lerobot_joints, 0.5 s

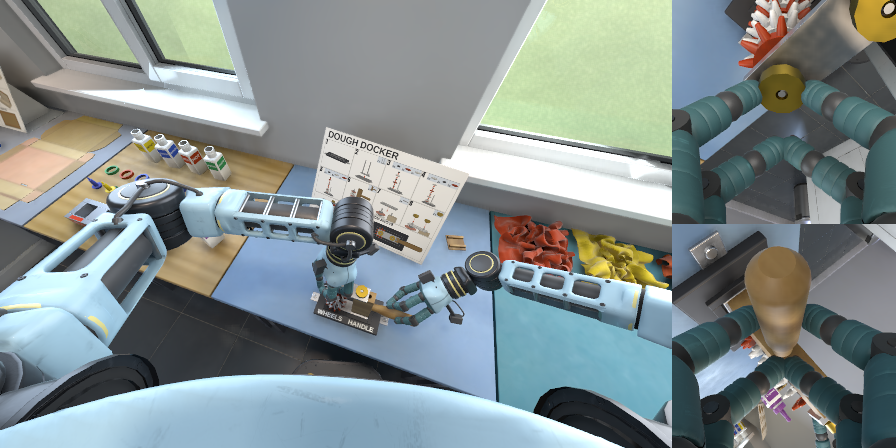R joints 54 66 -101 105 133 -46 -149, 288 -135 100, -27 78 -57, -74 21 64, 19, tips 18 -20 131, 19 16 131, -19 6 130, -19 -5 131. L joints 70 19 -92 111 -104 100 -58, 312 31 181, -10 18 -98, -88 -48 0, 19, tips 19 16 130, 19 -19 131, -19 -5 126, -19 5 126. Torso joints 815. Base. Camera 125 3 704, 56 4 -83, 6 -100 0
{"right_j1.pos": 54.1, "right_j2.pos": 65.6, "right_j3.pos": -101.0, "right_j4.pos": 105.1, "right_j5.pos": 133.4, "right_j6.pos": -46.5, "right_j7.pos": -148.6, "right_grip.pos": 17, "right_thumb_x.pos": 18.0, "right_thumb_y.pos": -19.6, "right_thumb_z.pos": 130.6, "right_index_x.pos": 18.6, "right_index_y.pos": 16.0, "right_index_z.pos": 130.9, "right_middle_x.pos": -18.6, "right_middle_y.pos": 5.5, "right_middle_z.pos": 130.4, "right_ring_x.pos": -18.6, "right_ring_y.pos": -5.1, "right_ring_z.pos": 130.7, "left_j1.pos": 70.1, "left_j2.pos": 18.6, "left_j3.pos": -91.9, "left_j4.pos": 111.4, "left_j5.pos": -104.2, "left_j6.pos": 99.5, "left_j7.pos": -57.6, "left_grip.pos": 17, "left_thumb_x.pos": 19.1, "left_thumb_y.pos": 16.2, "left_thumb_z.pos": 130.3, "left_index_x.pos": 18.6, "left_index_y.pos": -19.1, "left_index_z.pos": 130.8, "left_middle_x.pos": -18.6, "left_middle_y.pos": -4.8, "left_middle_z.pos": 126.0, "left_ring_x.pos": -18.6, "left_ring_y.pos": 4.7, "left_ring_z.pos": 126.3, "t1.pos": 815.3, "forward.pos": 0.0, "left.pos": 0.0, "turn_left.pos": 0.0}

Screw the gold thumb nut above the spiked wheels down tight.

{"right_j1.pos": 54.1, "right_j2.pos": 65.6, "right_j3.pos": -101.0, "right_j4.pos": 105.1, "right_j5.pos": 133.4, "right_j6.pos": -46.4, "right_j7.pos": -148.7, "right_grip.pos": 4, "right_thumb_x.pos": 17.9, "right_thumb_y.pos": -7.6, "right_thumb_z.pos": 126.7, "right_index_x.pos": 19.6, "right_index_y.pos": -4.0, "right_index_z.pos": 121.9, "right_middle_x.pos": -18.6, "right_middle_y.pos": -12.0, "right_middle_z.pos": 121.3, "right_ring_x.pos": -18.6, "right_ring_y.pos": 12.8, "right_ring_z.pos": 120.7, "left_j1.pos": 73.3, "left_j2.pos": 17.5, "left_j3.pos": -95.3, "left_j4.pos": 112.7, "left_j5.pos": -106.2, "left_j6.pos": 98.9, "left_j7.pos": -78.1, "left_grip.pos": 4, "left_thumb_x.pos": 18.9, "left_thumb_y.pos": -16.4, "left_thumb_z.pos": 111.5, "left_index_x.pos": 18.6, "left_index_y.pos": 27.0, "left_index_z.pos": 96.7, "left_middle_x.pos": -18.6, "left_middle_y.pos": 24.9, "left_middle_z.pos": 102.4, "left_ring_x.pos": -18.6, "left_ring_y.pos": -26.3, "left_ring_z.pos": 101.4, "t1.pos": 815.3, "forward.pos": 0.0, "left.pos": 0.0, "turn_left.pos": 0.0}
